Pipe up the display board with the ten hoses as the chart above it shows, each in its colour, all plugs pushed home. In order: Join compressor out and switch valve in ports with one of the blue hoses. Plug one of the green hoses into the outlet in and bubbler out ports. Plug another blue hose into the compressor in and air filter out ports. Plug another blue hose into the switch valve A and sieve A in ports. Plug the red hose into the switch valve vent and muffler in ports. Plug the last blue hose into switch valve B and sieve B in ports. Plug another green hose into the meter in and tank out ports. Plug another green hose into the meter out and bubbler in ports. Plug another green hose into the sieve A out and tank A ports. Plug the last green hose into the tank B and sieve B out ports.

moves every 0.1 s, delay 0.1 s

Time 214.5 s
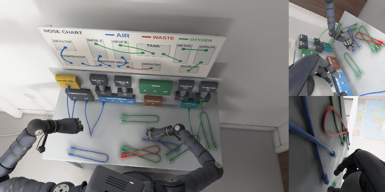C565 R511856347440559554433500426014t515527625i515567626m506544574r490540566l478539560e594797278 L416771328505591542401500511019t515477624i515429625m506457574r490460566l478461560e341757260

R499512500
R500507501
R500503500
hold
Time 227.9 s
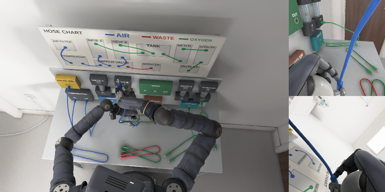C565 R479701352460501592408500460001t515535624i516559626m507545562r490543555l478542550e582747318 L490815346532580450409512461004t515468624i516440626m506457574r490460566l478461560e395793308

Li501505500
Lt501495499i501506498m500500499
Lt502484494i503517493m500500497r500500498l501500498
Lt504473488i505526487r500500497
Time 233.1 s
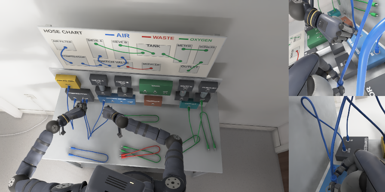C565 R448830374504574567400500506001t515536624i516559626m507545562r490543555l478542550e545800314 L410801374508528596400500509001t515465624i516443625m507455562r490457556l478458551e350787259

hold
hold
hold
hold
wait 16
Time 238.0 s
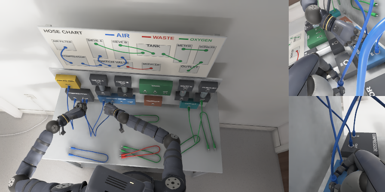C565 R448840384502571571400500502002t515535624i516559626m507545562r490543555l478542550e542799315 L410801375508528596400500509001t515465624i516443625m507455562r490457556l478458551e350787259

hold
hold
hold
hold
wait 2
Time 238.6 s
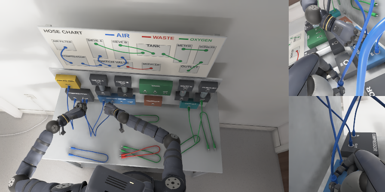C565 R448839384502571571400500502002t515535624i516559626m507545562r490543555l478542550e542799315 L410801375508528596400500509001t515465624i516443625m507455562r490457556l478458551e350787259

hold
hold
hold
hold
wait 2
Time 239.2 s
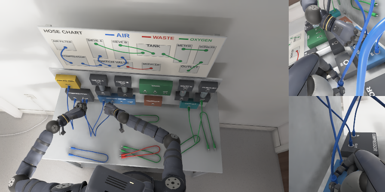C565 R448839384502571571400500502002t515535624i516559626m507545562r490543555l478542550e542799315 L410801374508528596400500509001t515465624i516443625m507455562r490457556l478458551e350787259

hold
hold
hold
hold
hold
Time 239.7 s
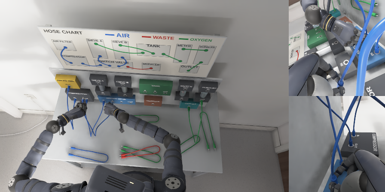C565 R448839384502571571400500502002t515535624i516559626m507545562r490543555l478542550e542799315 L410801374508528596400500509001t515465624i516443625m507455562r490457556l478458551e350787259

hold
Lt505471487i506529485
hold
hold
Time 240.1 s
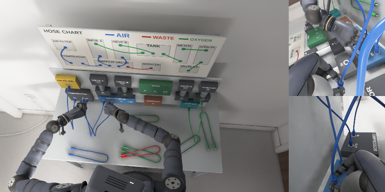C565 R448839384502571571400500502002t515535624i516559626m507545562r490543555l478542550e542799315 L410801374508528596400500509001t516465624i516443625m507455562r490457556l478458551e350787259

hold
Rt502514496
hold
hold
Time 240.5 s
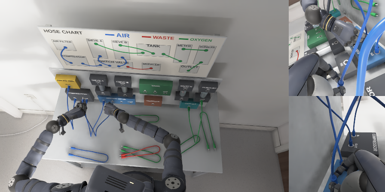C565 R448839384502571571400500502002t516535624i516559626m507545562r490543555l478542550e542799315 L410801374508528596400500509001t517465624i516443625m507455562r490457556l478458551e350787259

hold
Lt502471487
hold
hold
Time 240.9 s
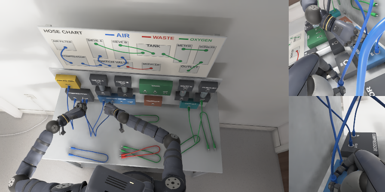C565 R448839384502571571400500502002t517535624i516559626m507545562r490543555l478542550e542799315 L410801374508528596400500509001t516465624i516443625m507455562r490457556l478458551e350787259

R499500502
hold
R499500501
R500500501
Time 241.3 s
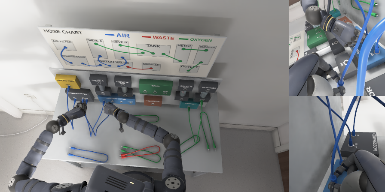C565 R448840385502571571400500502002t517535624i516559626m507545562r490543555l478542550e541799315 L410801375508528596400500509001t516465624i516443625m507455562r490457556l478458551e350787259

R500500502
R500500503
R500499503t499514495
R500499503
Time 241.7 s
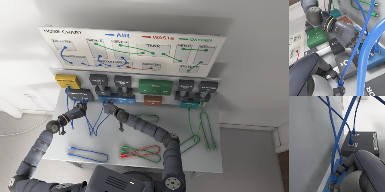C565 R448840386502571571400500502002t517535624i516559626m507545562r490543555l478542550e541798316 L410801374508528596400500509001t516465624i516443625m507455562r490457556l478458551e350787259

hold
hold
hold
hold
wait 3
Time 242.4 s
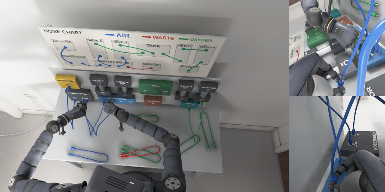C565 R448839386502571571400500502002t516535624i516559626m507545562r490543555l478542550e541798316 L410801374508528596400500509001t516465624i516443625m507455562r490457556l478458551e350787259

hold
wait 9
R501500500500498500500
R502500501500496500500
R503501504 Lt501471487
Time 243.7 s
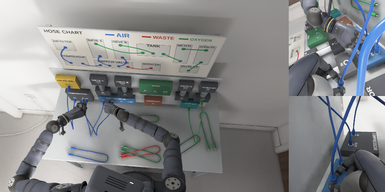C565 R448839386500571571400500500002t516535624i516559626m507545562r490543555l478542550e542797317 L410801374508528596400500509001t516465624i516443625m507455562r490457556l478458551e350787259

R504501508t499517494i503481493m500500501
R504501509t499520492i503478491
R504501510501500499500t500523490i504475489
R504501511t500526489i503473487
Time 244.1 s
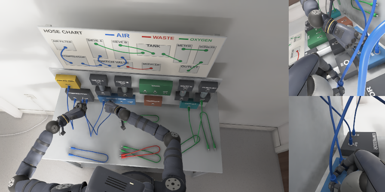C565 R448840388499570571400501498000t517536624i519559626m507545563r490543555l478542550e542796317 L409800374508528596400500509001t514465624i516443625m507455562r490457556l478458551e350787259

R505501513t500527488i503470485
R506501515t501528487i505468484 L501501503
R506501515
Rt502528487
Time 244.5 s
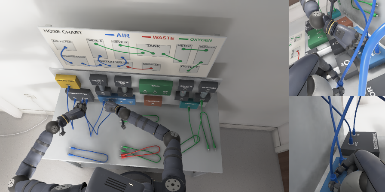C565 R448839389499571571400500498000t517537624i516559626m507545563r490543555l478542550e541795318 L409800374508528596400500509001t514465624i516443625m507455562r490457556l478458551e350787259

R505502510
R503501505
R501501500500501500500
R500501499 Lt505471487i506529485
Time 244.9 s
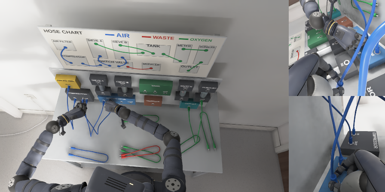C565 R448839389499570571400501498000t517537624i516559626m507545563r490543555l478542550e541795318 L410801374508528596400500509001t514465624i516443625m507455562r490457556l478458551e350787260

R500500499
R500500499500500500500 L499499499
R500500499t502526489i505471486
Rt501518493i503479491m500500499 L500500499
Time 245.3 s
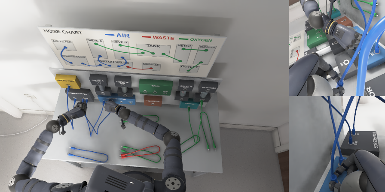C565 R448840389499571571400500498000t516537624i516559626m507545563r490543555l478542550e541796318 L410801375508528596400500509001t514465624i516443625m507455562r490457556l478458551e350787260

Rt500513496i502484494
Rt501513495
hold
hold
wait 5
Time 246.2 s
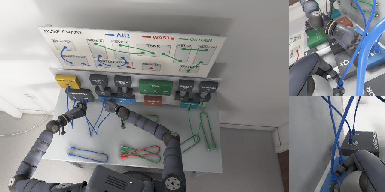C565 R448840389499571571400500498002t516535624i516559626m507545562r490543555l478542550e541796318 L410801375508528596400500509001t514465624i516443625m507455562r490457556l478458551e350787259

hold
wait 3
Lt506471487
hold
Rt502515495
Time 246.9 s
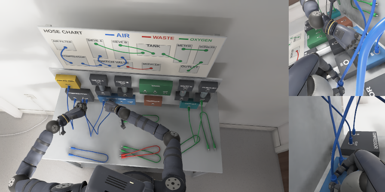C565 R448840389499571571400500498002t516535624i516559626m507545562r490543555l478542550e541796318 L410801375508528596400500509001t515465624i516443625m507455562r490457556l478458551e350787259

hold
hold
hold
hold
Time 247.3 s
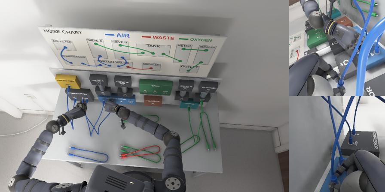C565 R448840389499571571400500498002t516535624i516559626m507545562r490543555l478542550e541796318 L410801375508528596400500509001t516465624i516443625m507455562r490457556l478458551e350787259

hold
hold
hold
hold
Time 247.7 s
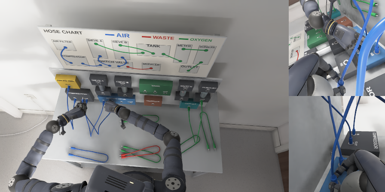C565 R448840389499571571400500498002t516535624i516559626m507545562r490543555l478542550e541796318 L410801375508528596400500509001t517465624i516443625m507455562r490457556l478458551e350787259

hold
Lt502471487
hold
hold
hold
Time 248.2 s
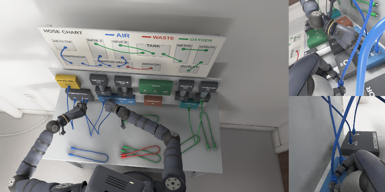C565 R448840389499571571400500498002t516535624i516559626m507545562r490543555l478542550e541796318 L410801375508528596400500509001t517465624i516443625m507455562r490457556l478458551e350787259

hold
Rt502511497i502489497
Rt501503499i501497499
Rt500499500i500501500
Rt500498500i500502500
Rt500497500i499503500
Rt500496500i499505500m500500501r500500501
Rt499490500i499510499m500500502r500500503l500500503
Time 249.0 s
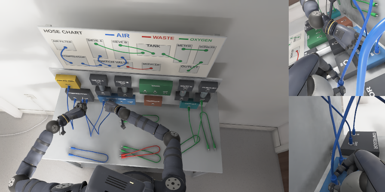C565 R448840389499571571400500498007t516532624i515562626m507545562r490543555l478542550e541796318 L410801374508528596400500509001t517465624i516443625m507455562r490457556l478458551e350787259

Ri500508499m500499507r500499504l500499503 Lt501471487
Ri500504499m500497506r500498506l501498506
Ri500501500m500499508r500499503l500499503
Rr500498504l501498503
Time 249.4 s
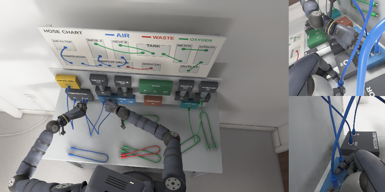C565 R448840389499571571400500498018t515523624i515571625m507543569r490541561l478540555e541796318 L410801374508528596400500509001t516465624i516443625m507455562r490457556l478458551e350787259

Rm500500502r500498503l501499503
R500499500m499501502r500499503
R500497499r500500502e502496502
R500493497l500500501
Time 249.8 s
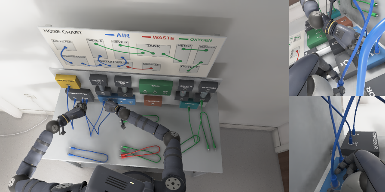C565 R448839389499571571400500498019t515523624i515571625m506543573r490540565l479539559e541795318 L410801374508528596400500509001t516465624i516443625m507455562r490457556l478458551e350787259

R500487494
R501481490
R504474486
R508469483499500500500 L502499500499500500500
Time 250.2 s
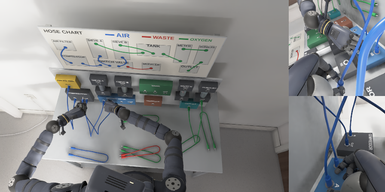C565 R448834386499571571400500498020t515523624i515571625m506544574r490540566l479539559e543794319 L410801375508528596400500509001t515465624i516443625m507455562r490457556l478458551e350787259

R516466479498499500500 L508499500496500500500
R524466476497498500500 L516498500492501501500
R534466475496498500500 L528496500486502502500
R542466475495497500500 L537495501481503503500
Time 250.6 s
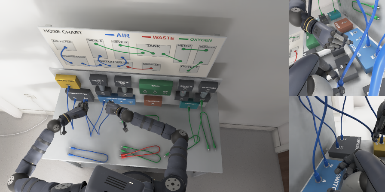C565 R456818376497572569400500496020t515523624i515571625m506544574r490540566l479539559e558789318 L414801374509536593400501510001t515465624i516443625m507455562r490457556l478458551e350782266

R547468474494497500500 L542495501479503503500
R550468473493496499500 L540496501480502502500
R550468473493496499500 L529496501484501502500
R549467473493496499500 L518497500490501502500
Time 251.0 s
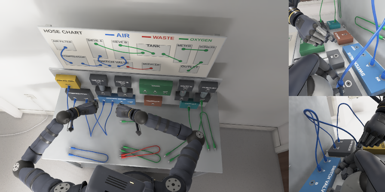C565 R477805364494578563400500491020t515523624i515571625m506544574r490540566l479539559e579778313 L431800375510561578401500513001t515465624i516443625m507455562r490457556l478458551e356782282

R549468472492496499500 L508499499495501501500
R549468473492496499500 L502500499
R549468473493496499500
R550468473493496499500
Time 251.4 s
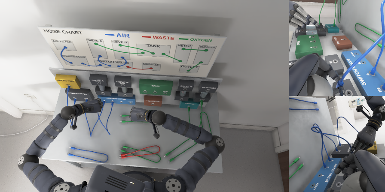C565 R495793354492583555401500486020t515523624i515571625m506544574r490540566l479539559e593769304 L434800374510567574401499514001t515465624i516443625m507455562r490457556l478458551e358781284

R550468474493496499500
R548468475493496499500
R543471477493496499500
R536476481494497499500
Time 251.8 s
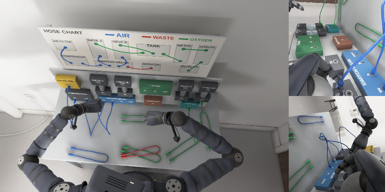C565 R518778341490588546402500479020t515523624i515571625m506544574r490540566l479539559e610756283 L435800374510567574401500514001t515465624i516443625m507455562r490457556l478458551e358782284

R526483487496498499500
R516489492
R508494497498499500500
hold
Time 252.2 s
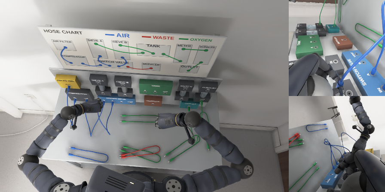C565 R528771335490590542403500477020t515523624i515571625m506544574r490540566l479539559e612752276 L434799374510566574401500514001t515465624i516443625m507455562r490457556l478458551e358782284

hold
hold
hold
hold
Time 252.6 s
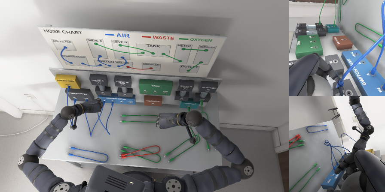C565 R528771335490591541403500476020t515523624i515571625m506544574r490540566l479539559e612752276 L434800374510566574401500514001t514465624i516443625m507455562r490457556l478458551e358782284

hold
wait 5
Lt505471487
hold
hold
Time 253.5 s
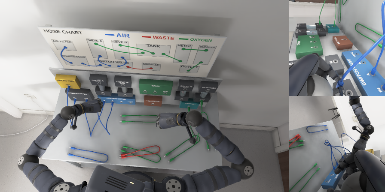C565 R528771335490591541403500476020t515523624i515571625m506544574r490540566l479539559e612752276 L434800374510566574401500514001t515465624i516443625m507455562r490457556l478458551e358782284

hold
hold
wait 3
L502504503499499500500e500499502
L503510506499498500500
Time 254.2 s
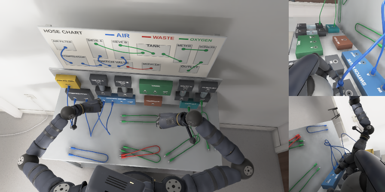C565 R528771335490591541403500476020t515523624i515571625m506544574r490540566l479539559e612752276 L435800375510567574401500514001t515465624i516443625m507455562r490457556l478458551e358781285

R500500500 L504516510498497500500
L505519513498496500500
L505516514498496500500
L503512513
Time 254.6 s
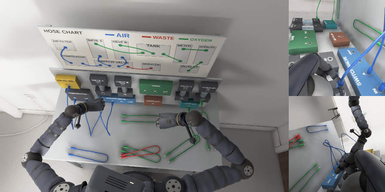C565 R528771335490591541403500476020t515523624i515571625m506544574r490540566l479539559e612752276 L436807380506569572400500508001t515465624i516443625m507455562r490457556l478458551e362784288

L502507510499499500500
L501503508
L500500506
L500500504
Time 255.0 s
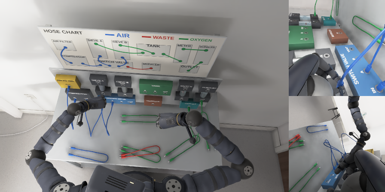C565 R528771335490591541403500476020t515523624i515571625m506544574r490540566l479539559e612752276 L437809384506570572400500508001t515465624i516443625m507455562r490457556l478458551e364785291

L501500502
hold
hold
hold
hold
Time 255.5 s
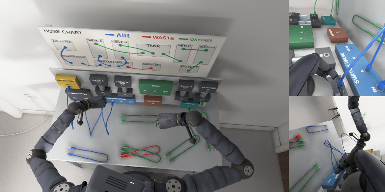C565 R528771335490591541403500476020t515523624i515571625m506544574r490540566l479539559e612752276 L437809384506570572400500508001t515465624i516443625m507455562r490457556l478458551e365785291

hold
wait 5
L499499501
L499499502
L500499503
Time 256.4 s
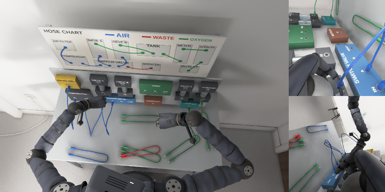C565 R528771335490591541403500476020t515523624i515571625m506544574r490540566l479539559e612752276 L437809385506570572400500508001t515465624i516443625m507455562r490457556l478458551e365785291

L500499503
L500500503
L500500503
L500500502
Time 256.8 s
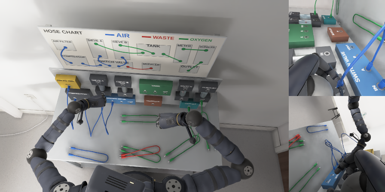C565 R528771335490591541403500476020t515523624i515571625m506544574r490540566l479539559e612752276 L437809386506570572400500508001t515465624i516443625m507455562r490457556l478458551e365785292

hold
L500500501
hold
L500500501501500500500
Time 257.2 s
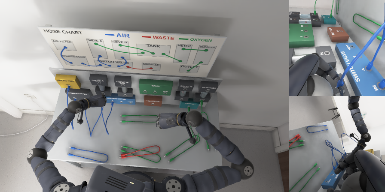C565 R528771335490591541403500476020t515523624i515571625m506544574r490540566l479539559e612752276 L437809386506570572400500508001t516465624i516443625m507455562r490457556l478458551e366785292

L500500500502500500500
L499501500504500500500
L499501504
L499500508
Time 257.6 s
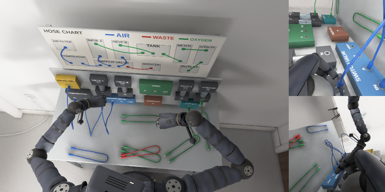C565 R529771335490591541403500476020t515523624i515571625m506544574r490540566l479539559e612752276 L437809386506567574400500508001t516465624i516443625m507455562r490457556l478458551e366786291

L499500510501500500500
L499501511
L498501512
L498500514501499500500
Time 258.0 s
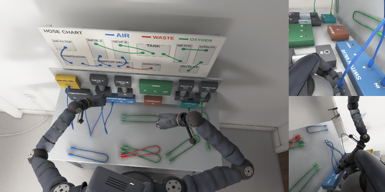C565 R529771335490591541403500476020t515523624i515571625m506544574r490540566l479539559e612752276 L437810388506566574400500508001t517465624i516443625m507455562r490457556l478458551e367786292

L497500515
L498501516
hold
L498501510
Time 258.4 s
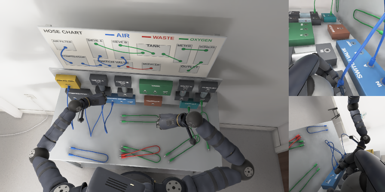C565 R529771334490591541403500476020t515523624i515571625m506544574r490540566l479539559e612752276 L437809390506566575400500508001t519465624i516443625m507455562r490457556l478458551e368786294

L499501505
L500501500499500500500
R500501503 L501501498
L500500498
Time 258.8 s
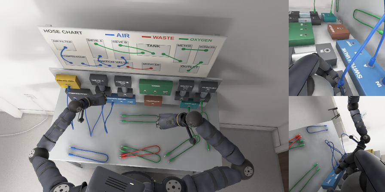C565 R528771335490591541403500476020t515523624i515571625m506544574r490540566l479539559e612752276 L437809390506567574400500508001t518465624i516443625m507455562r490457556l478458551e367786293

hold
hold
Lt504463480i508536478
Lt504461478i508537476
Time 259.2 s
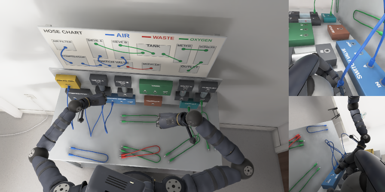C565 R529771335490591541403500476020t515523624i515571625m506544574r490540566l479539559e612752276 L437809389506567574400500508001t517465624i516443625m507455562r490457556l478458551e367786293

L500500498i508538476
L500500499t504461478
L499500506501500500500
L498500513
L497501513
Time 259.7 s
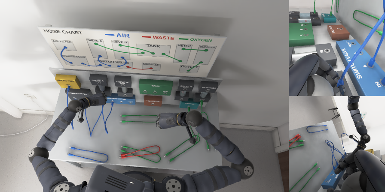C565 R528771335490591541403500476020t515523624i515571625m506544574r490540566l479539559e612752276 L437809390506567574400500508000t518464624i516443625m507455562r490457556l478458551e367786293

L497501511
L500501505
L501500498500500500500
R500501503 L501500497
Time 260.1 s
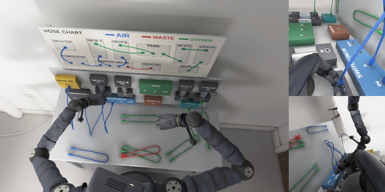C565 R529771334490591541403500476020t515523624i515571625m506544574r490540566l479539559e612752276 L437809390506566574400500509000t519464623i517442625m507455562r490457556l478458551e368786294

L502500497
hold
L501500498
hold
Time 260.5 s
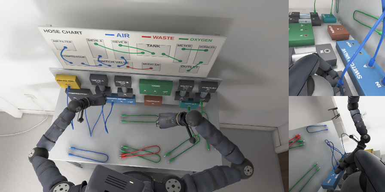C565 R529771335490591541403500476020t515523624i515571625m506544574r490540566l479539559e612752276 L437809389507567574400500509000t517464623i516442625m507455562r490457556l478458551e367786293

hold
Lt502479492i504522491
Lt500501500i500501500
Lt500501500i500499500
Lt500502500i500497500
Lt500502499i500497499
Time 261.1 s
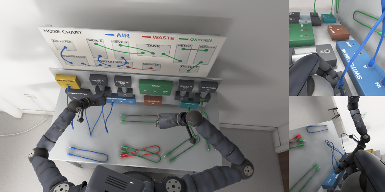C565 R529771335490591541403500476020t515523624i515571625m506544574r490540566l479539559e612752276 L437809389507567574400500509005t517467624i516441626m507455562r490457556l478458551e367786293

Lt500506500i500492500m500500502r500501502l500501501
Lt499511500i499490500m500501507r501503503l500500503
Lt499508500m500501505r500502506l500501504
Lt499504500m500501507r500501504l501503504
